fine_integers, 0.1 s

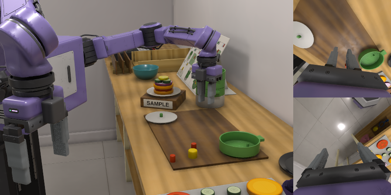R 468 -501 249, 0 0 -100, 0 100 0, 94. L 548 266 127, 0 0 -100, 95 -32 0, 29. Base. Camera 867 -954 543, -39 87 -31, 92 40 -3
46766,-50132,24872,-4,31408,-15,9400,54794,26635,12675,-25488,-18324,-8,2880,0,0,0

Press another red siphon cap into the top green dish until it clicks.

46772,-50139,24863,-2,31410,-1,9400,55007,19399,10960,-25533,-18328,21,2879,0,0,-5
